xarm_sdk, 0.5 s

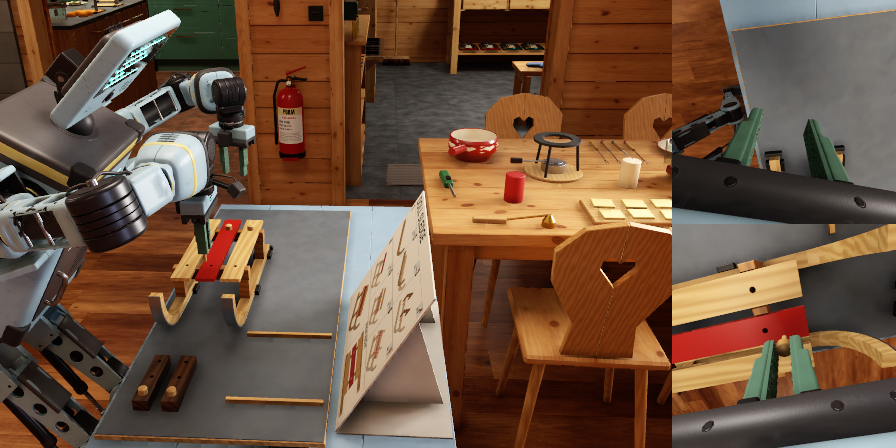R 403 -111 165, 0 0 -100, -1 -100 0, 14. L 382 326 168, 0 -1 -100, 94 -34 0, 44. Base. Camera 746 -1314 777, -5 91 -42, 100 5 -1
right.set_servo_cartesian([402.8, -111.1, 164.7, -180.0, -0.1, -0.6])
right.set_gripper_position(107)
left.set_servo_cartesian([382.1, 326.3, 168.0, -179.9, 0.5, 69.8])
left.set_gripper_position(337)
base.move(0.0, 0.0, 0.0)

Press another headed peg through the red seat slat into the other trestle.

right.set_servo_cartesian([407.2, -87.7, 146.8, -180.0, -0.5, -0.6])
right.set_gripper_position(3)
left.set_servo_cartesian([382.1, 326.1, 168.1, -179.9, 0.5, 69.8])
base.move(-0.1, -0.1, 0.0)
